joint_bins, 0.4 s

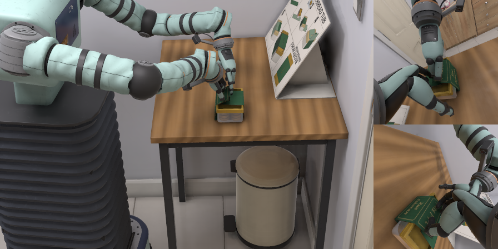R joints 84 22 -88 76 89 -35 -20, 519 109 865, 37 3 -93, -10 100 0, 14, tips 14 21 91, 14 58 91, 5 37 63. L joints 37 34 -18 91 93 -93 5, 515 164 867, -13 -9 -99, -59 81 0, 51, tips 13 4 105, 13 -82 105, 5 -37 63. Torso joints 259. Base. Camera 689 -1441 1868, -15 80 -58, 99 15 -5

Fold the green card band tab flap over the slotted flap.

132 136 126 147 114 126 151 46 128 128 128 128 128 128 128 128 128 128 128 128 128 128 128 128 161 128 128 128 128 127 128 128 128 128 128 128 128 128
